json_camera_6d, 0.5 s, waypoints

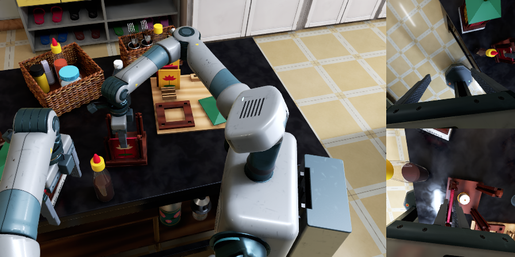R -256 50 1365, -4 67 75, -10 -74 66, 18. L -317 167 920, -4 67 75, 16 -73 66, 128. Base. Camera 1188, 4 -66 -75
{"right": {"position": [-0.256, 0.050, 1.365], "rotation": [-0.994, 0.050, -0.092, -0.099, -0.744, 0.661], "gripper": 0.018}, "left": {"position": [-0.317, 0.167, 0.920], "rotation": [-0.986, -0.148, 0.082, 0.165, -0.731, 0.662], "gripper": 0.128}, "base": [0.000, 0.000, 0.000]}

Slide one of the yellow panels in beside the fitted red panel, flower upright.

{"right": {"position": [-0.250, 0.008, 1.343], "rotation": [-0.994, 0.051, -0.092, -0.099, -0.743, 0.661], "gripper": 0.021}, "left": {"position": [-0.317, 0.167, 0.920], "rotation": [-0.986, -0.149, 0.080, 0.165, -0.732, 0.661], "gripper": 0.128}, "base": [0.000, 0.000, 0.000]}
